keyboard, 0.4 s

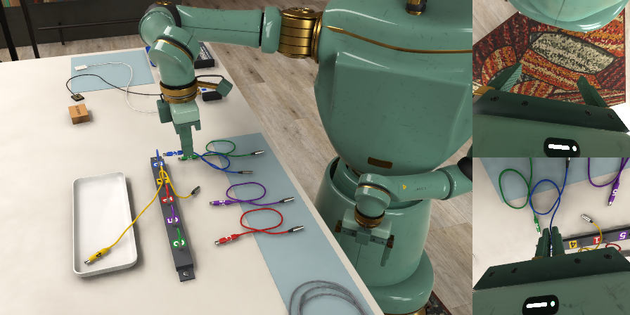R -98 527 766, 5 100 2, 28 0 -96, 5. L 320 886 811, 0 100 0, 92 0 -39, 110. Camera 1379, 0 58 81, 100 0 0

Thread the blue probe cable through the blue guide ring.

R> a15 f1 s5 e1 x5
